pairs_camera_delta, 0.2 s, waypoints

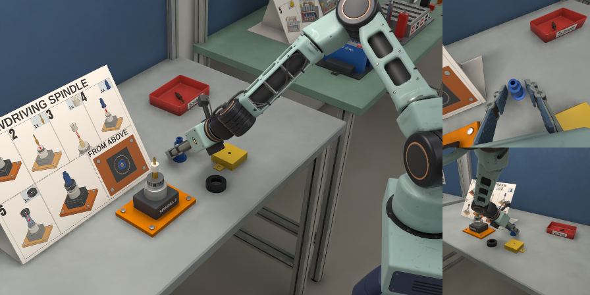R -109 4 1590, -52 26 82, 72 -39 58, 47. Camera 977, 3 -81 -59

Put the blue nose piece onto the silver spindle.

position x=+0 y=-1 z=-1 rotation rx=+0.0 ry=-0.1 rz=+0.0 grip=-40
